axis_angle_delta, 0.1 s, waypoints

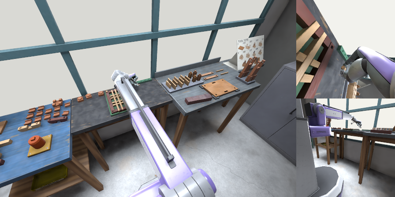R 822 -113 878, -21 -63 -75, 94 -34 1, 0, tips 14 35 122, 16 60 122, 7 32 71, -8 28 65, -17 31 57. Base. Camera 32 137 1487, 67 -30 -68, -41 -91 0

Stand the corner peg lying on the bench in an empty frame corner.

position: -1.5 0.5 2.2; rotation: -0.05 -0.86 -0.51 12.8; thumb: 0.2 1.2 -0.3; index: 0.1 -0.8 -0.2; middle: 0.0 0.0 -0.1; ring: 0.0 0.1 -0.3; little: 0.0 0.0 0.1
base: 0.0 0.0 0.0
